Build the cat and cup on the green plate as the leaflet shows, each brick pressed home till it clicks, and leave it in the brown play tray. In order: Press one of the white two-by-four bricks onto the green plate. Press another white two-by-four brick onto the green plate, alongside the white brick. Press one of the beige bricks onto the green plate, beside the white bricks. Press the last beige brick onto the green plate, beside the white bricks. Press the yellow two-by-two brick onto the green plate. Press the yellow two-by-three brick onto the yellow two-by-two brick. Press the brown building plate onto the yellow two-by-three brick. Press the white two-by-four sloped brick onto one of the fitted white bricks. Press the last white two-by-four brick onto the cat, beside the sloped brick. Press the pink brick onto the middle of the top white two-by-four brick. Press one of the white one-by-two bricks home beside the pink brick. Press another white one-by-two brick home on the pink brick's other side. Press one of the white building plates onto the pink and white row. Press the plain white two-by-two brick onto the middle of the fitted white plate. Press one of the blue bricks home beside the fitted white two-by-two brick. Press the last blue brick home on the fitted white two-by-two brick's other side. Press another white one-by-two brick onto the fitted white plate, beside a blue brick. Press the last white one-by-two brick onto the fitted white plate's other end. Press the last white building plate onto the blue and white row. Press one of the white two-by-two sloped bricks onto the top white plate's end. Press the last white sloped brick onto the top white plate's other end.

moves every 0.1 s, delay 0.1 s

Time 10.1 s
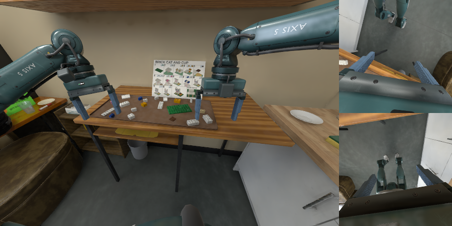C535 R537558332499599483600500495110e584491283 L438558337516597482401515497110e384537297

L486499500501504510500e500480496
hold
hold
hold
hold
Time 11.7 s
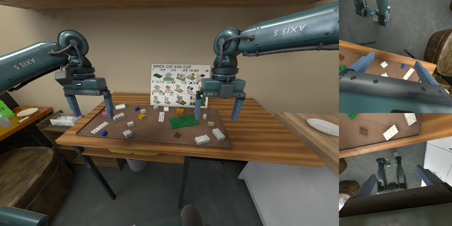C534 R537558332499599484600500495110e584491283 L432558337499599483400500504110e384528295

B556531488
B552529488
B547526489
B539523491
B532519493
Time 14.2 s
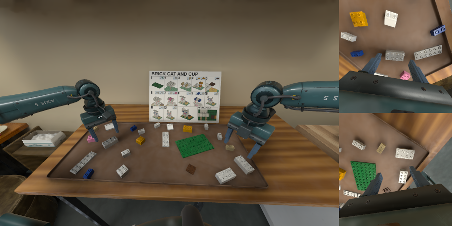C535 R563589323496600497559500419075e615512273 L428594347501600499426500433075e379537291

R518520494501517498500e512518492 L499508503501495501500
R511513497500510498500e507512495 Le499505502
R506508498500505499500e503506498 L500501500
R502504499
R501501500500501500500
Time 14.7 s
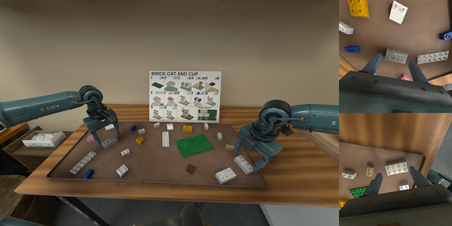C535 R572599320500600500533500406075e621521268 L427598349500600500432500426075e379539291

hold
hold
hold
L498507500
L497514500
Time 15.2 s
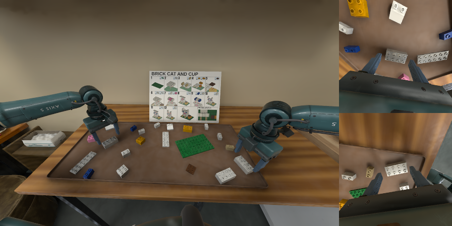C534 R573600321500600500532500405075e622521268 L427599349500600501432500426075e379539291

L498516500
L499515500
L500510500
L500505500500500500460
L500502500500500500460
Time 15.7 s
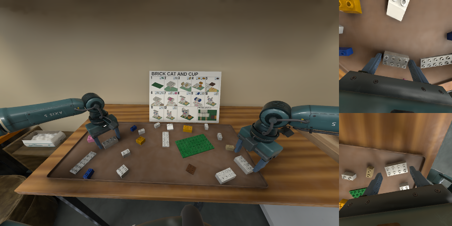C535 R573600321500600500532500405075e622521268 L426606349500600500432500426075e379541291

L500501500500500500460
L500500500500500500460
L500498500500500500490
L500489500500500500490
L502480500500498500490
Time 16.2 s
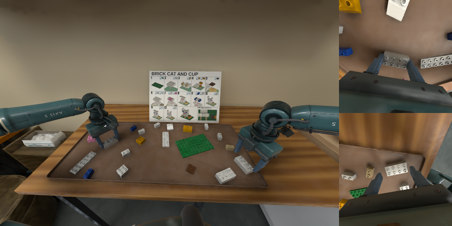C535 R573600321500600500532500405075e622521268 L426605349500600500432500426062e379541291

L512477500500492500500
L524480500500484500500
L536488500500475500500
L545494501500468500500
L549498500500465500500e527494529
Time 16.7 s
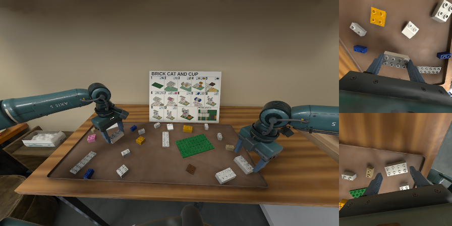C534 R573600321500600500532500405075e622521268 L438596349500600500457500410062e383538296

L550499500500465500500
L550499501500465500500
L549500501501465500500
L550500501501465500500
L549500501501465500500
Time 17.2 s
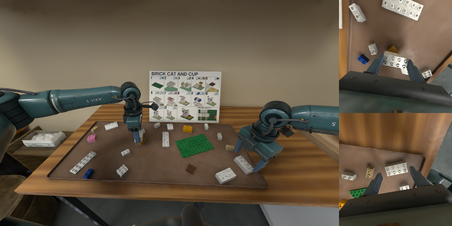C535 R573600321500600500532500405075e622521268 L466596349500600500520500402062e399537311

L549501501501465500500
L550502501501465500500e542497518
L550503501501465500500e543496515
L550502501501465500500
L550502501501465499500
